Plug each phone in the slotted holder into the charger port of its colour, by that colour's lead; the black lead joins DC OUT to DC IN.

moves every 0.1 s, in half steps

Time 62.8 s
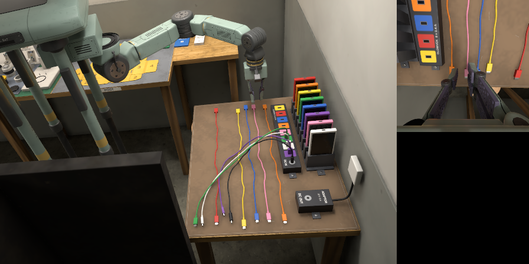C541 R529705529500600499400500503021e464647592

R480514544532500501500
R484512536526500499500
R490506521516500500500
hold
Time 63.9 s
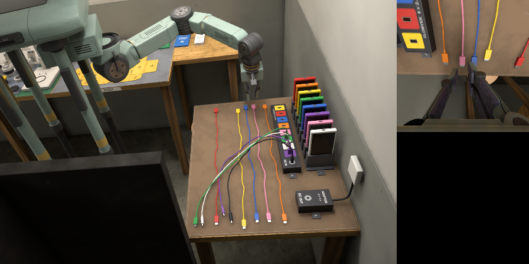C541 R526708534500599514400500503021e465643591

R501546472500502500500
R500544482
R499536494
R500526498
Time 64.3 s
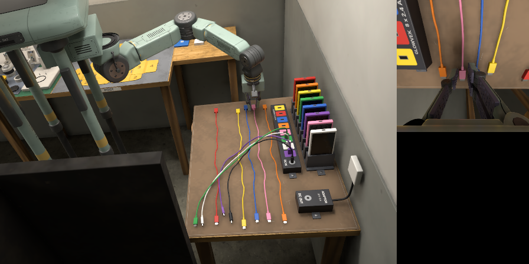C541 R526717530500599515400500504021e467648589

R500516500
R500510500
hold
hold
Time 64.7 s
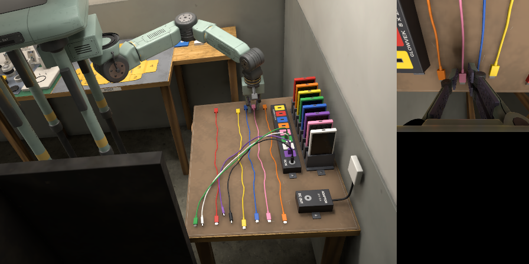C541 R526719530501599514400500504021e467649589

R500502500500500500479
hold
hold
hold
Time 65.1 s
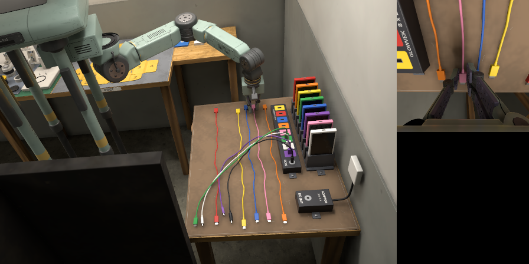C541 R526719530500599514400500504016e467649589

hold
hold
hold
hold
